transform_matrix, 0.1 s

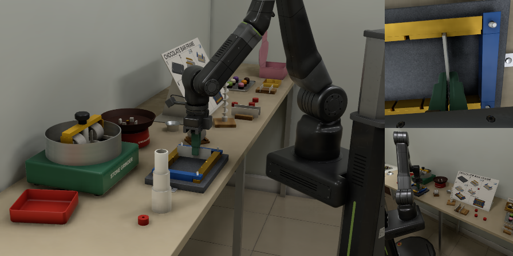R 220 378 52, 0 0 -100, 55 -83 0, 2. Base. Camera -958 1314 639, 75 -58 -32, -61 -79 1
matrix: 0.832 0.554 0.002 0.220 0.554 -0.832 0.000 0.378 0.001 0.001 -1.000 0.052; gripper: 0.002
base: 0.000 0.000 0.000

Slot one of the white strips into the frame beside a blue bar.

matrix: 0.832 0.554 0.002 0.220 0.554 -0.832 -0.001 0.377 0.001 0.002 -1.000 0.044; gripper: 0.000
